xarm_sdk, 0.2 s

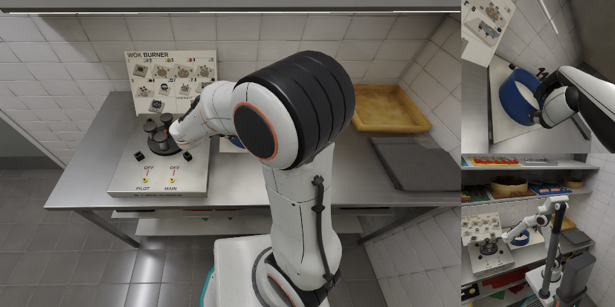R 593 74 111, 23 -39 -89, 69 -58 43, 36, tips 21 38 177, 30 95 178, 6 95 178, -17 96 173, -39 99 155. Base. Camera 15 150 711, 60 -6 -80, -10 -100 0
arm.set_servo_cartesian([592.8, 74.2, 111.0, 154.2, 7.9, 46.4])
arm.set_gripper_position(228)
arm.move_thumb(21.3, 37.5, 176.8)
arm.move_index(29.6, 95.4, 178.0)
arm.move_middle(5.9, 95.2, 177.9)
arm.move_ring(-17.3, 95.6, 172.8)
arm.move_little(-39.1, 98.7, 155.1)
base.move(0.0, 0.0, 0.0)

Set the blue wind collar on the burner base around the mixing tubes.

arm.set_servo_cartesian([592.6, 75.3, 95.2, 154.2, 7.9, 46.4])
arm.set_gripper_position(175)
arm.move_thumb(21.3, 41.3, 176.8)
arm.move_index(29.6, 90.4, 178.0)
arm.move_middle(5.9, 90.2, 177.9)
arm.move_ring(-17.3, 90.6, 172.8)
arm.move_little(-39.1, 93.7, 155.1)
base.move(0.1, 0.2, 0.0)
